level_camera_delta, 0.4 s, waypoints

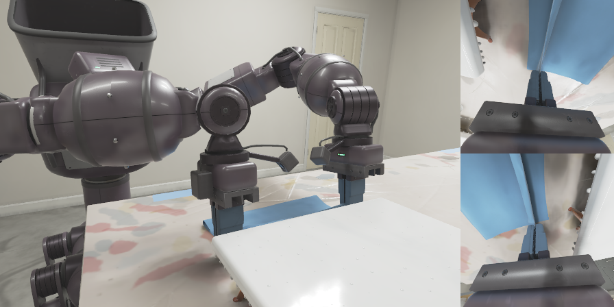R -2 209 373, 5 99 -12, 46 -14 -88, 2. L 232 210 495, 5 99 -12, -45 13 88, 2. Camera 1147, 0 24 97, 100 -1 0

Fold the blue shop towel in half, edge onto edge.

R501501500500500500498 L501502502500500500499
